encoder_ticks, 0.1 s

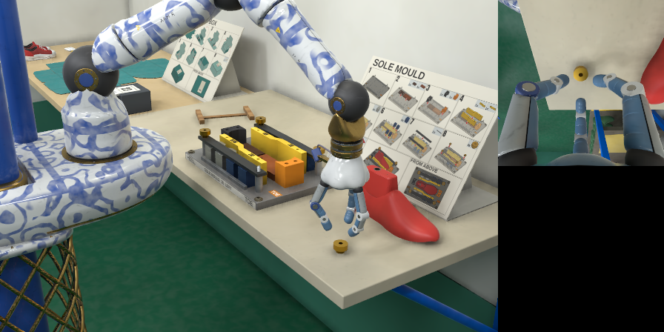R joints 29 54 -33 86 35 50 -43, 404 -406 886, 0 0 -100, 86 -50 0, 42, tips 0 -29 147, 25 15 146, -25 14 146. Torso joints 591. Base. Camera -317 -1254 1487, 47 79 -40, 85 -52 -1
2373,2666,1676,3028,2449,2616,1555,42,0,-29,147,25,15,146,-25,14,146,591,0,0,2048

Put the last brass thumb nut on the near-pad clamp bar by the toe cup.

2373,2666,1677,3031,2450,2611,1555,42,0,-29,146,25,15,146,-25,14,146,591,0,0,2048
